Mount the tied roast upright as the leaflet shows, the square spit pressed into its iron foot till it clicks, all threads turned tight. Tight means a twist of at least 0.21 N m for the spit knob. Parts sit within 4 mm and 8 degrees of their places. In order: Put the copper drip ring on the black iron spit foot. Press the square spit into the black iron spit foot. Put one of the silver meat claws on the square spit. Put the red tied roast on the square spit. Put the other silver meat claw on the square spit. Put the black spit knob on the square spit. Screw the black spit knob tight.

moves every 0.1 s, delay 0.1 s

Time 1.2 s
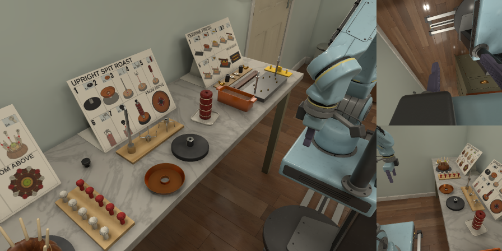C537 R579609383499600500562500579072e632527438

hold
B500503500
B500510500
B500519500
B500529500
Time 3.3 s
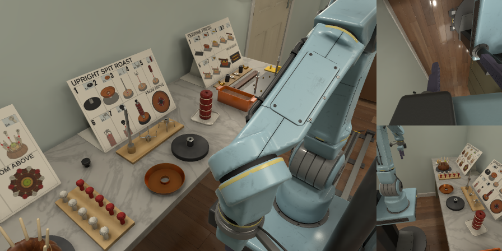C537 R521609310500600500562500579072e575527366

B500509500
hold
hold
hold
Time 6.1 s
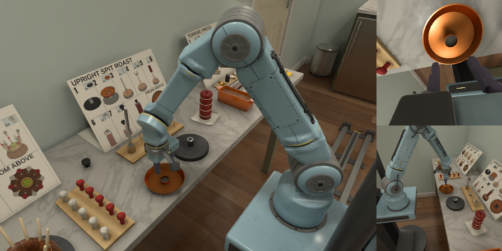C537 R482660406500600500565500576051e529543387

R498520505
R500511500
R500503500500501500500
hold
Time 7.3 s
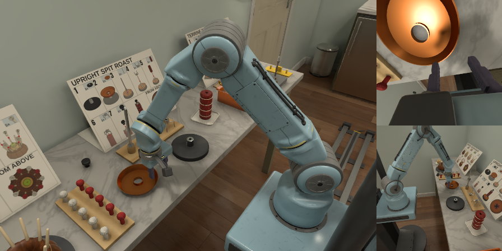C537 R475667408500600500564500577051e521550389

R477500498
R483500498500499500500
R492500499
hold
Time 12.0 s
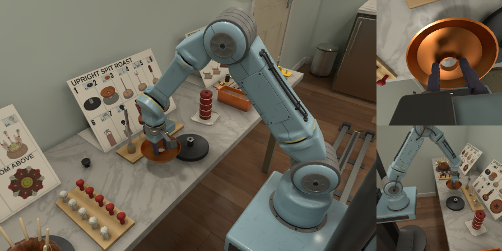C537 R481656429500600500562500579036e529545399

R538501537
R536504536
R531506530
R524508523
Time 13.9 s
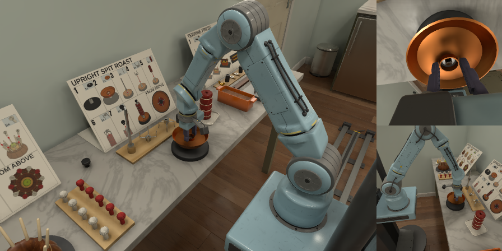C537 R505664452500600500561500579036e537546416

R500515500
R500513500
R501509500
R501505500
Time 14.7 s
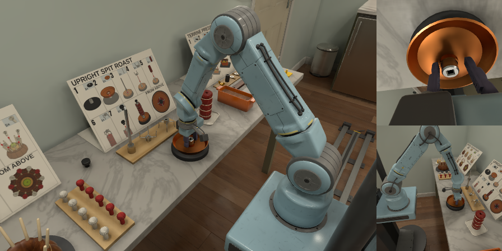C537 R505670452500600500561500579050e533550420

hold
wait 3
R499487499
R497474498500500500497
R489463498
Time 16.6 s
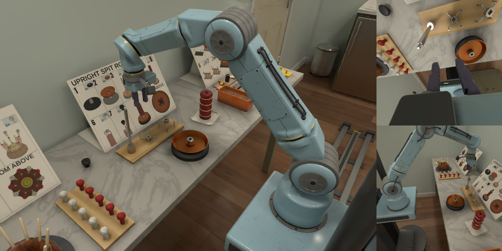C537 R460620447500600500562500579027e529547405

R469491497
R481504499
R493513500
R499511500
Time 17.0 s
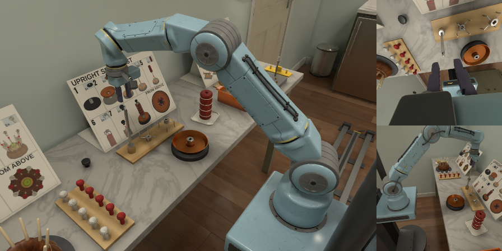C537 R450617447500600500561500579026e521554407

hold
hold
hold
hold
R500508501
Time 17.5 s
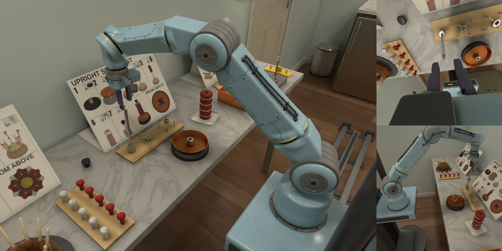C537 R450619446499600500561500579026e520555407

R501516502e495505499
R501521502e494505499
R500521500500500499500
R501520500
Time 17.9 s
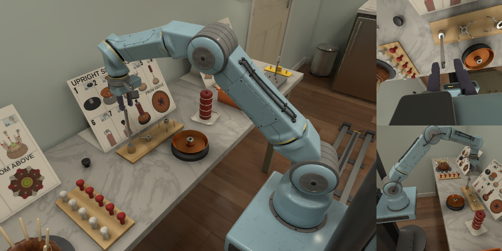C537 R450626447500600500561500579026e519556407

R501521501
R500518501
R500515501
R501509501
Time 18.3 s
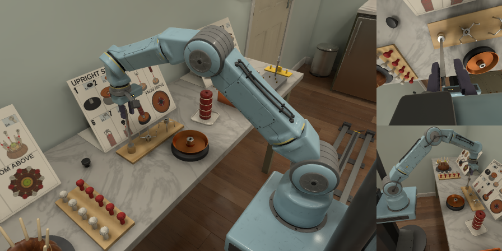C537 R450635447500600500561500579026e517558407

hold
R501500501
R500499500500500500474
R500500500
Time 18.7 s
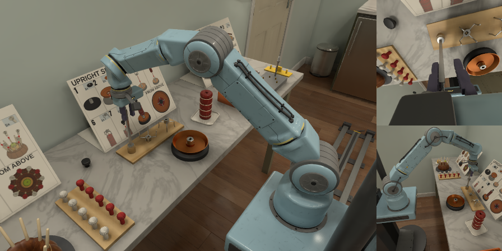C537 R450636448500600500561500579026e517559408

hold
hold
hold
hold
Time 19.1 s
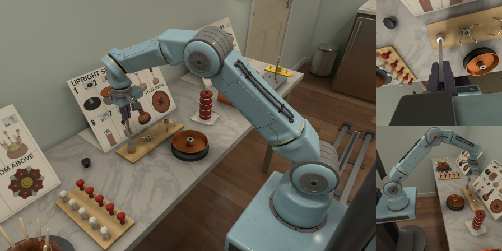C537 R450636448500600500561500579007e517559408

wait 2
R500489500
R501477500
R503469500
R508470501
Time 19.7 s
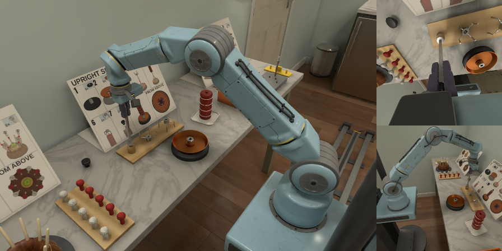C537 R450632448500600500561500579007e518557407

R524480504500499500500
R541489506500498500500
R550494506500497500500
R551496506500497500500
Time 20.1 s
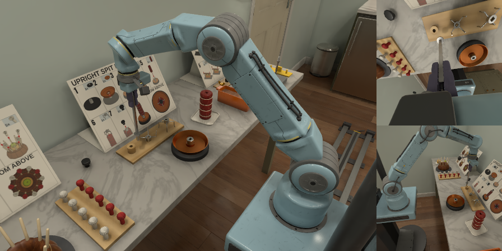C537 R460623449500600500560500580007e526549406

R551496507500498500500
R552496507500498499500
R551496507500497499500
R549497506500497500500
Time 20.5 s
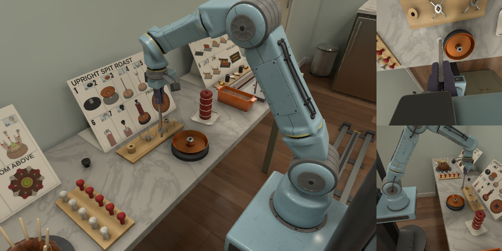C537 R483621452500600500557500582007e542538404

R543497506500498500500
R534498504
R525501503500499499500
R518505503
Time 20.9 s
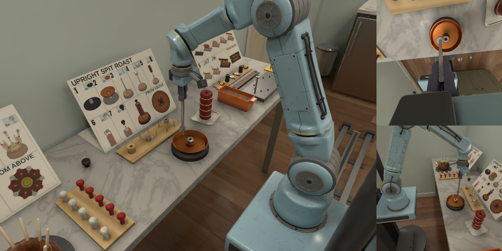C537 R501620454500600500555500584007e554533402

R510509502501499500500
R505511501
R502508500500500500500
hold
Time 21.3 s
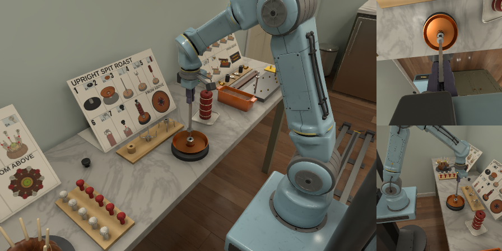C537 R507623455500600501553499585007e555532403

hold
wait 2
R500501500
R500503499
R501505499
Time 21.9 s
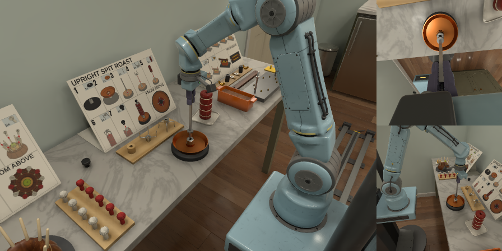C537 R507624455500600500554500584007e555532403

R501505500
R500505500
R500505500
R500506500
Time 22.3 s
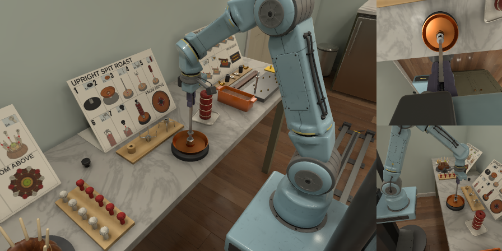C537 R507627455500600500554500584007e554533403

R500506500
R500505500
R500505499
R500505499
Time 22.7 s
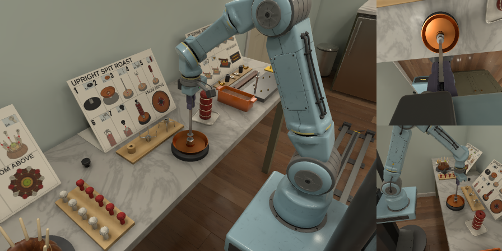C537 R507629455500600500554500584007e553533404

R500505500
R500505500
R500505500
R500505500
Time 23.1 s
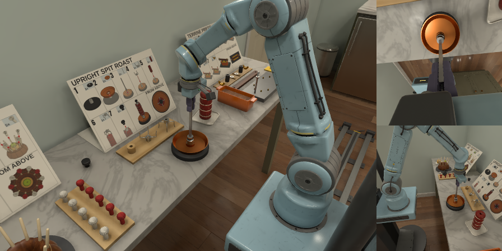C537 R507632455500600500554499584007e552534405

R500505500
R500504500
R500500500
hold
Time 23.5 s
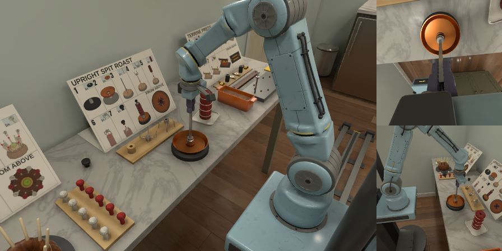C537 R507633455500600501554499584007e552534405

hold
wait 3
R501502500
R501505500
R501507499
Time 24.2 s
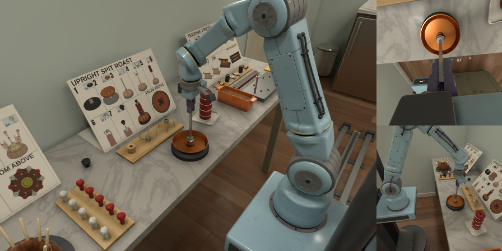C537 R507633455500600501554500584007e552534405

R501509499
R501509500499500499500
hold
R500503499
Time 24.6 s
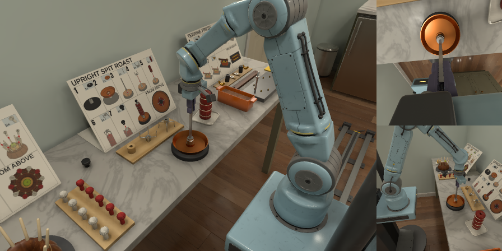C537 R507633455500600501554500584007e552534406

R501498499
R502497499
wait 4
R501499500500500500500
hold
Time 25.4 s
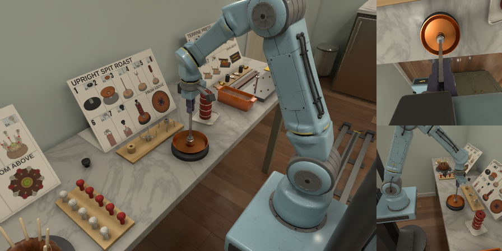C537 R507633455500600500554499584007e552534405

hold
hold
R500500500
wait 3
R500500500500500500513
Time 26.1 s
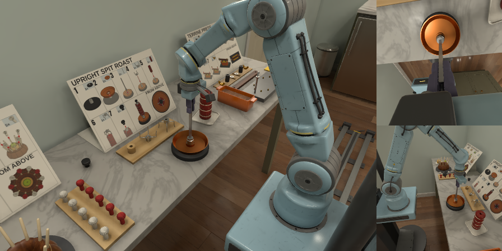C537 R507633455500600500554499584007e551534406

hold
hold
hold
R500497500
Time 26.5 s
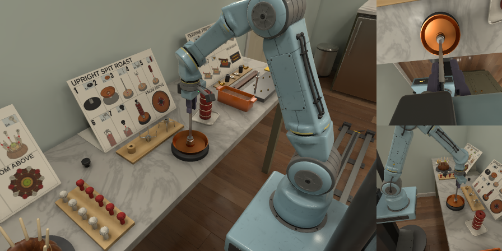C537 R507633455501600500554499584020e551534406

R501484498
R501470497
R500458497
R497455499500501500500
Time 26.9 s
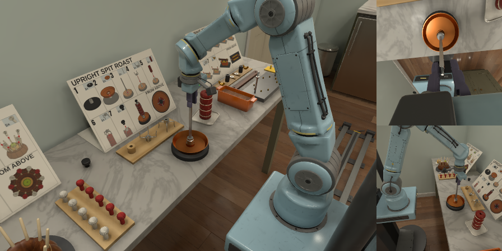C537 R507624454500600501554499584020e555532403

R490465499501506502500
R482482498502511504500
R476500498503514504500
R473511498504516505500
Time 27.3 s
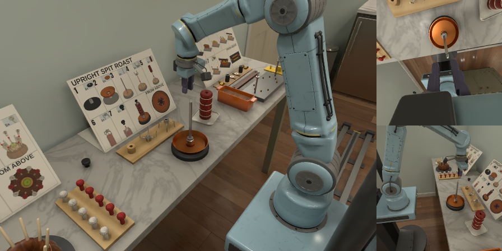C537 R502612453497600503563500578020e559530399

R472517498505517505500
R473519498506517505500
R473523498506516505500
R473526498506516504500
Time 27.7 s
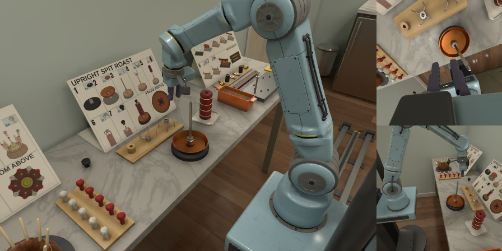C537 R490619453491599513580500560020e551533399

R473530498506517503500
R473533498506517503500
R474536498507516503500
R474539499507516503500
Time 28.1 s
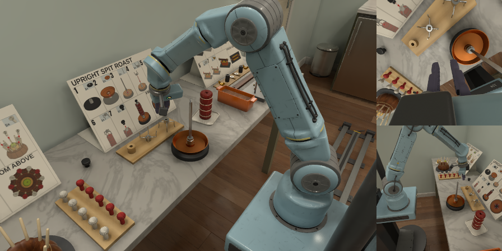C537 R478633452491597524593499538020e538538397

R475540498507516503500
R476541499506516502500
R482538502505512501500
R488534506504507501500
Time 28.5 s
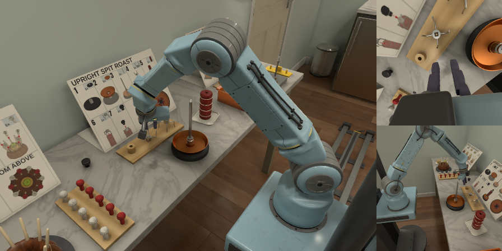C537 R467650451495594534599500516020e520550392

R495526507502503500500
R498518506500501500500
R500509504
hold
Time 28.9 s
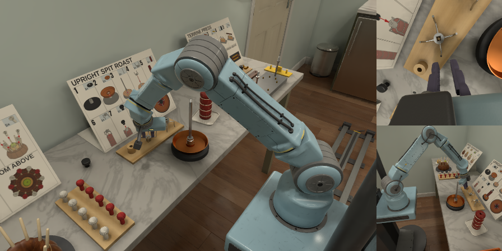C537 R465661454496593537599500511020e512559392

hold
hold
R500500500
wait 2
R499508503
R499516506
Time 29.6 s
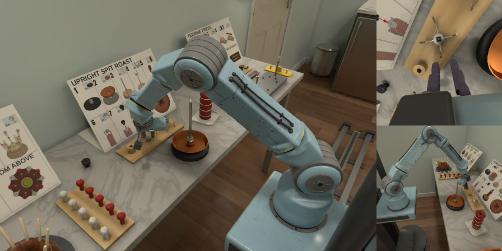C537 R465661454496593537599500511020e512560392

R499519508
R500518508
R500517507
R500515506
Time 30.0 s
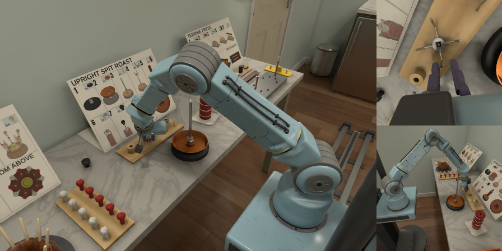C537 R465668457496593537599500511020e508564395

R501508504
R502503501
R502500500
hold
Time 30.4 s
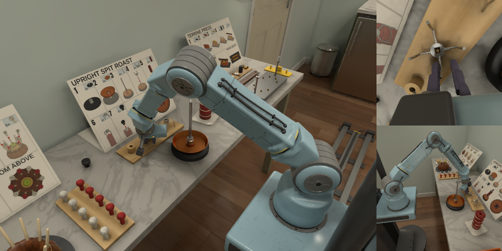C537 R465672459496593537599500511020e507567397

hold
R500500500501500500480
hold
hold
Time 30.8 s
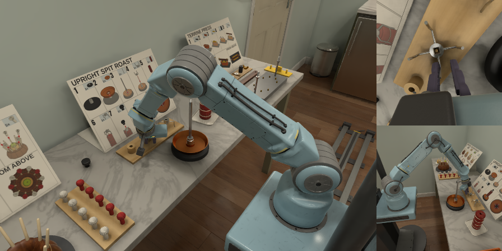C537 R465672459496593537599500511018e507567397

R500500500
hold
hold
hold
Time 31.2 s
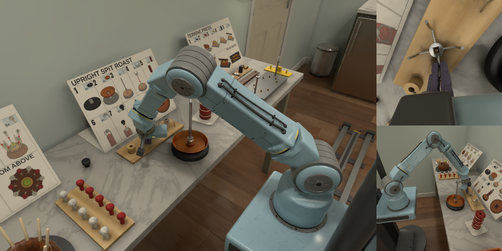C537 R465672459496593538599500511003e507567397

hold
R500488500
R500475500
R503464500500499500500
R506459499500497500500
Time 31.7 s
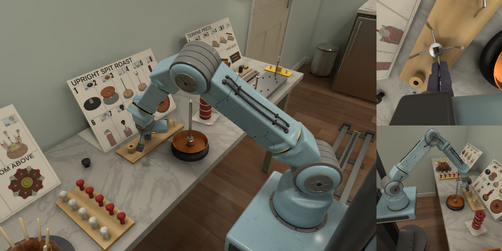C537 R466665459496593538599500511003e509564396

R512454498500494500500
R519452497500490500500
R523452498500488500500
R524453497500487500500
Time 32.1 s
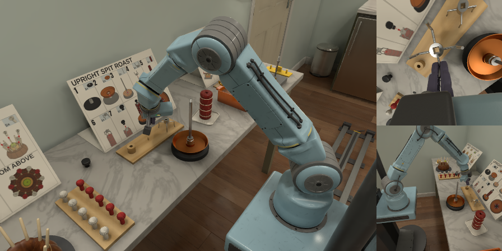C537 R472645458491593537597500523003e521550394

R525454496500487500500
R526454496500486500500
R529457496500485500500
R531460496500483500500
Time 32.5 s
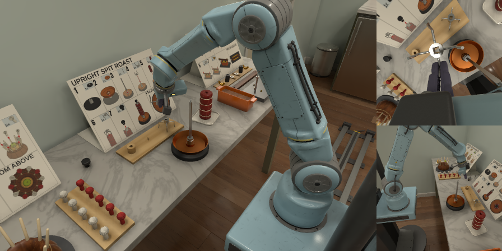C537 R483625456484592534590500543003e542536394

R533468495500482500500
R534477495500482500500
R535486495500482500500
R535493495500481500500
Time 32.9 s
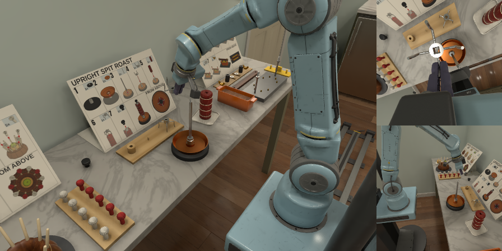C537 R498612454475592529576500565003e563528392

R530497495500483500500
R525499496500486500500
R519503497500490500500
R514506498500493499500
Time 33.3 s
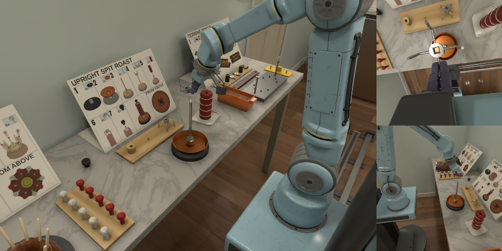C537 R510611452469592522559500581003e575525389

R508510499500495499500
R504512500
R502509500
hold
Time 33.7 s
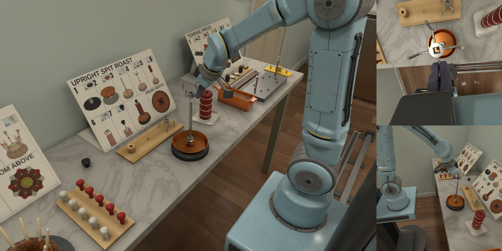C537 R513616452469593520554500584003e576525390

hold
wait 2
R500500500
R500501500
R501502499
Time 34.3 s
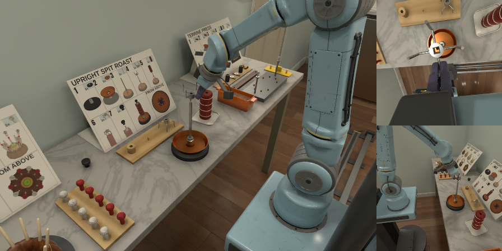C537 R514616452469593520554500584003e576525390

R501503499
R500504500
R500505500
R500505500
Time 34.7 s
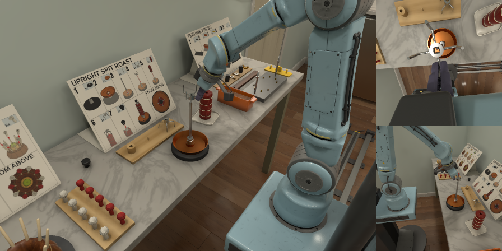C537 R514617451469593520554500584003e576525390

R500505500
R500506500
R501506500
R501505500
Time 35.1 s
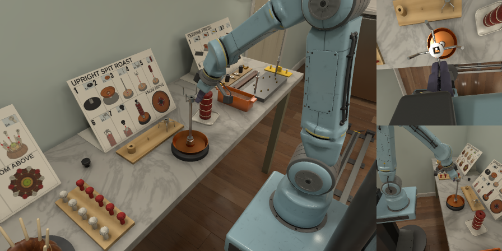C537 R514620451469593520554500584003e574525391

R500505500
R500505500
R500505499
R500500500500500500500
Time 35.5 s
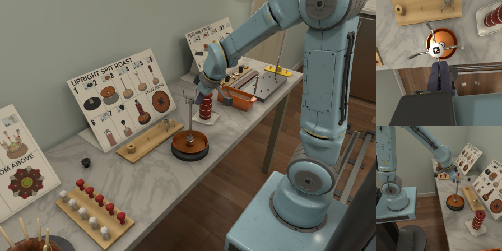C537 R513622452468592521554500584003e573526392

R501498500
hold
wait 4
R501501499
R502502498
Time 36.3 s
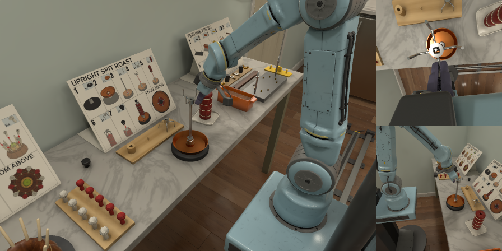C537 R514622452468592521554500584003e573526392

R502503498
R502504498
R502504499
hold
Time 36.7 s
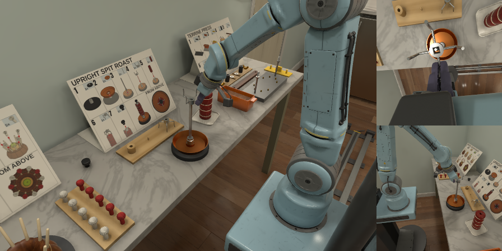C537 R514622451467592521554500584003e574526392

hold
R501513499
R501524499
R502532499
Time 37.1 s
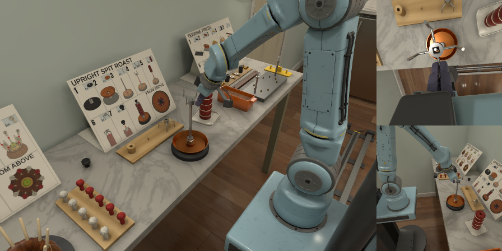C537 R514624451467592521554500584003e572526392

R502533499499500499500
R502534499
R502534499
R502535499
